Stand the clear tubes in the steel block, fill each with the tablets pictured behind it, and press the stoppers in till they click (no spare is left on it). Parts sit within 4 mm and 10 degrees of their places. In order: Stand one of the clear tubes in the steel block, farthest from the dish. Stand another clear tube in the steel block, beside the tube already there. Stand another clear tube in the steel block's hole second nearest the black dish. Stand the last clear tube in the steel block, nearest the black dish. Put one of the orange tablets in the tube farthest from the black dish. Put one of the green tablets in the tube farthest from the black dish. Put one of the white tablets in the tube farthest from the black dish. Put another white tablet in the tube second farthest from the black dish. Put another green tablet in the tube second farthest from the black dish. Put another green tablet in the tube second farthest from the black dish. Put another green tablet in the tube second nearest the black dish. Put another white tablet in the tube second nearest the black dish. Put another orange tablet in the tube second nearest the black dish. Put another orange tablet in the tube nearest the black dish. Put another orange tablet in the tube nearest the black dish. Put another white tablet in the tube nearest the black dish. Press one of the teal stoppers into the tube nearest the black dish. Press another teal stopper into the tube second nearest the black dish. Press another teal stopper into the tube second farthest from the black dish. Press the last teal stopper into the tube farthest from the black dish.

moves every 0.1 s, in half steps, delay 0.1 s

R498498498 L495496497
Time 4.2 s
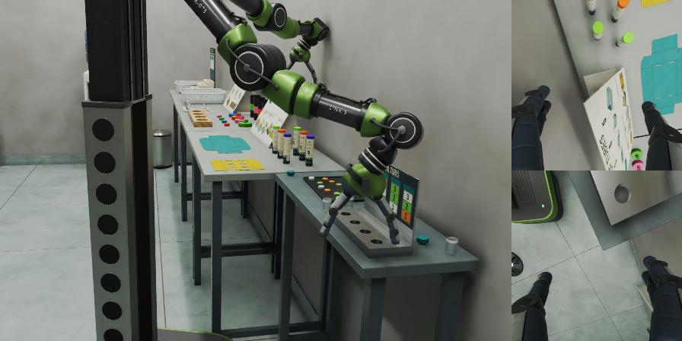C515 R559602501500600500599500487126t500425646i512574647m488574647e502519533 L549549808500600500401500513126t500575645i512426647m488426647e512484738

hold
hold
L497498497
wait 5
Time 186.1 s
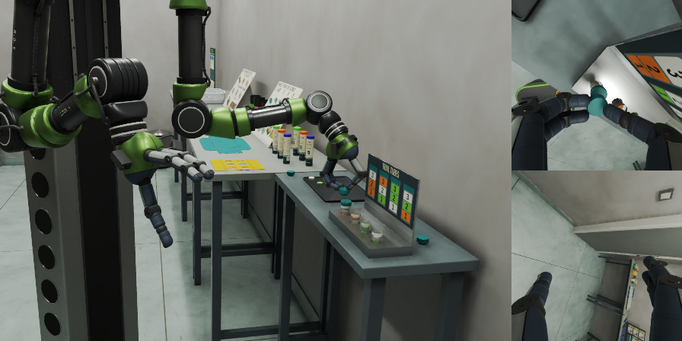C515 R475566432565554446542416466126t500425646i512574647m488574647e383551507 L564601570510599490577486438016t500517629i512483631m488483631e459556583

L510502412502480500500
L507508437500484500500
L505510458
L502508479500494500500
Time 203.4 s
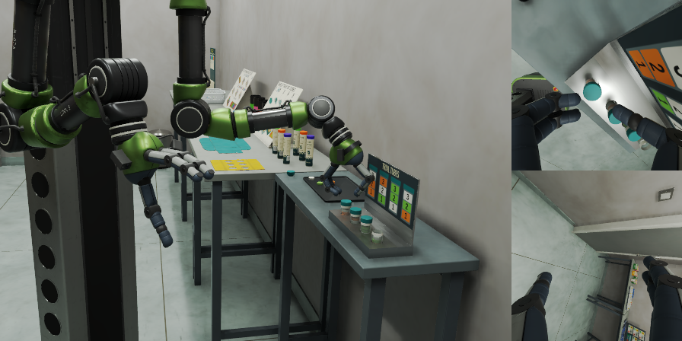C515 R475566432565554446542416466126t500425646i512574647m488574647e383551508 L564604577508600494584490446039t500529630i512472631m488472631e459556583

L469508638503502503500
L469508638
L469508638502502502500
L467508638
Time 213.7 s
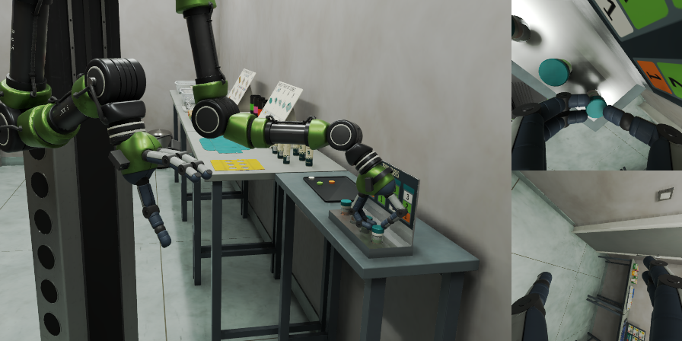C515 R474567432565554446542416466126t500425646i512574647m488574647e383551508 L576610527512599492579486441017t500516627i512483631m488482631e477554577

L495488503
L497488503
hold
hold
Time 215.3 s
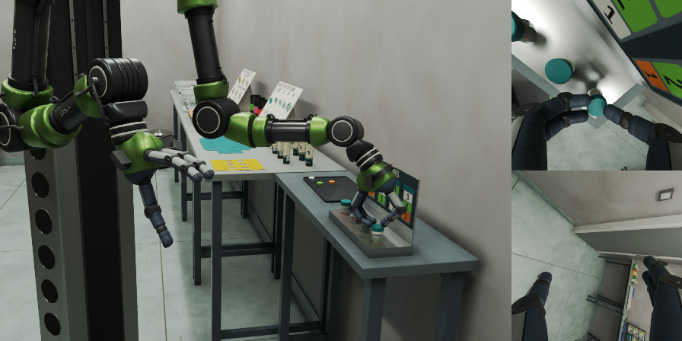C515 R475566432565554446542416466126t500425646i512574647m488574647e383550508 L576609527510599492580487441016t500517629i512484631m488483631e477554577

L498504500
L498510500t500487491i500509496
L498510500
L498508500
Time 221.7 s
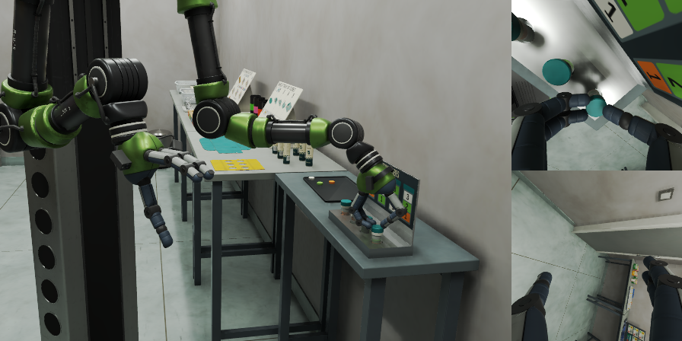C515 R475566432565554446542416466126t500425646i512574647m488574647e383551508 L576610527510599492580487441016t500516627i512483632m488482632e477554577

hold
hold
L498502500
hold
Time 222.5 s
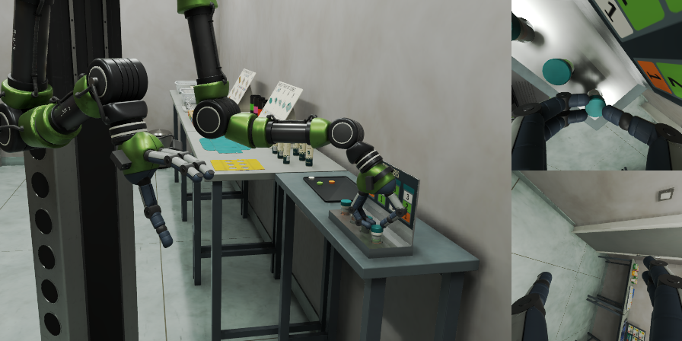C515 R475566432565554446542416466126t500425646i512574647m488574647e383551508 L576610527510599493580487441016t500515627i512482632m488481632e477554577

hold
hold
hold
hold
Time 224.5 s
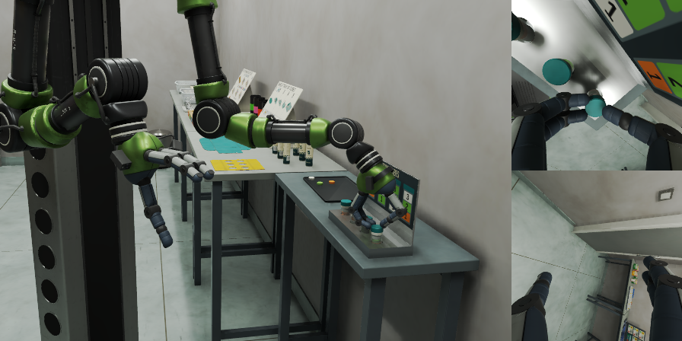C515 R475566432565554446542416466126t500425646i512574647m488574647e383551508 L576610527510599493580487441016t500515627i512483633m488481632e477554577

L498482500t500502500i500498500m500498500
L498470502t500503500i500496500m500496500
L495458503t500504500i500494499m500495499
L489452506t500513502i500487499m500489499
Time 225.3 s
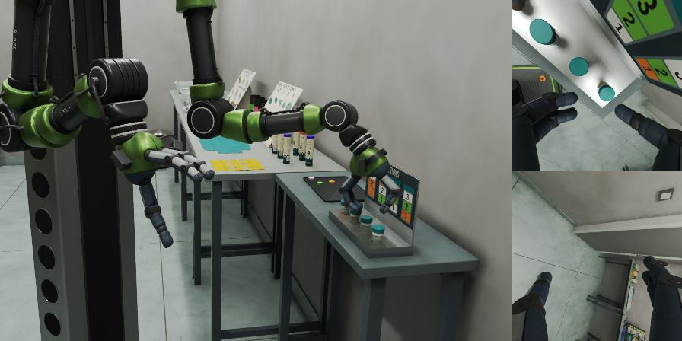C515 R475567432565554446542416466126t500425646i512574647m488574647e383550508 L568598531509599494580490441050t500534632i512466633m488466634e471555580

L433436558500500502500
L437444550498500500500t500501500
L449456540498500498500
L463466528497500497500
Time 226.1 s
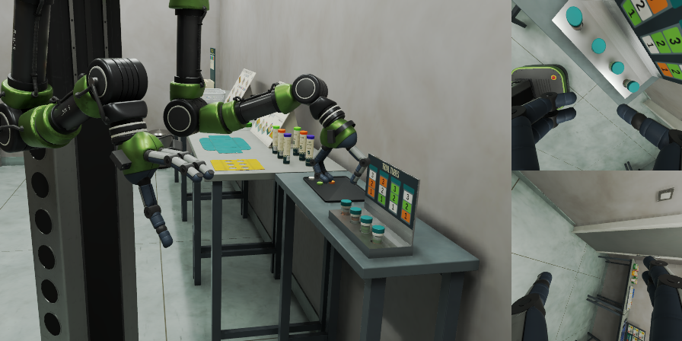C515 R475566432565554446542416466126t500425646i512574647m488574647e383551508 L555587543510599492580487441052t500535632i512466633m488466634e456555586

hold
hold
hold
hold
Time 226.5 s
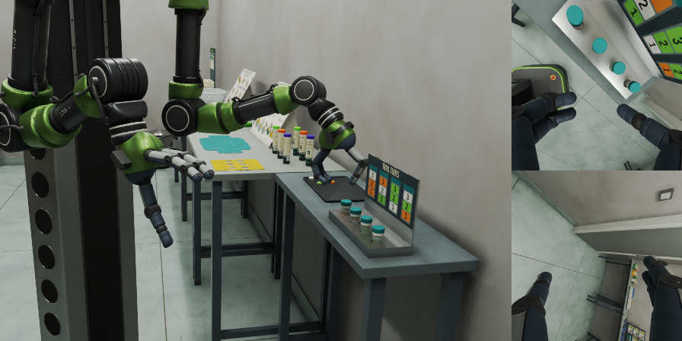C515 R475566432565554446542416466126t500425646i512574647m488574647e383551508 L554587543511599492580487441052t500535632i512466633m488466634e455555586

hold
hold
hold
hold
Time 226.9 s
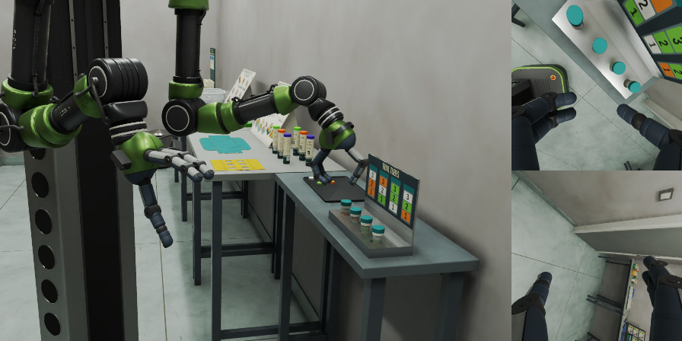C515 R475566432565554446542416466126t500425646i512574647m488574647e383551508 L554588543511599492580487441052t500535632i512466633m488466634e456555586

done
